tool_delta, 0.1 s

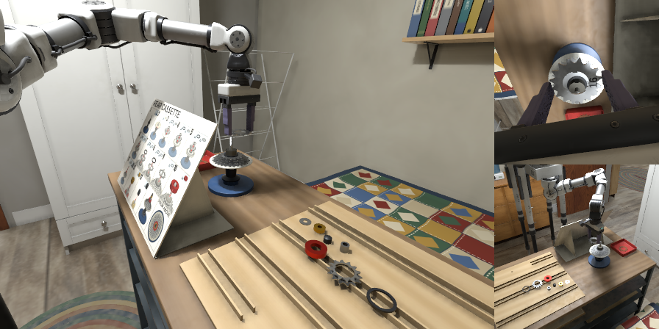R -17 170 684, 1 100 -1, -75 0 -66, 68. Base. Camera 377, 1 38 93, 100 -3 0

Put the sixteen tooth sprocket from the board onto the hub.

R459492499500499500490 B500500500
